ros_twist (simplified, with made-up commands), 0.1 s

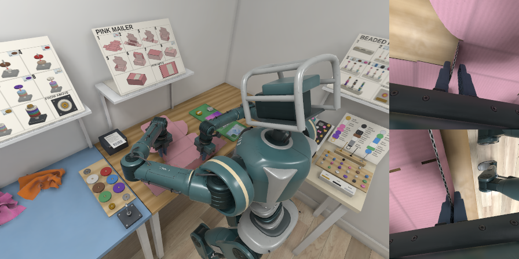R 351 -12 847, -1 2 -100, -100 -7 1, 3. L 506 147 854, -3 -1 -100, 7 -100 0, 16. Base. Camera -138 529 1663, 55 -52 -65, -65 -76 5

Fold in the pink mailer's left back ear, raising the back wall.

right_twist: {linear: {x: 0.000, y: 0.000, z: 0.000}, angular: {x: 0.00, y: 0.00, z: 0.00}}
right_gripper: {position: 0.000}
left_twist: {linear: {x: 0.030, y: 0.002, z: -0.014}, angular: {x: -0.03, y: 0.81, z: -0.08}}
left_gripper: {position: 0.019}
cmd_vel: {linear: {x: 0.000, y: 0.000}, angular: {z: 0.00}}
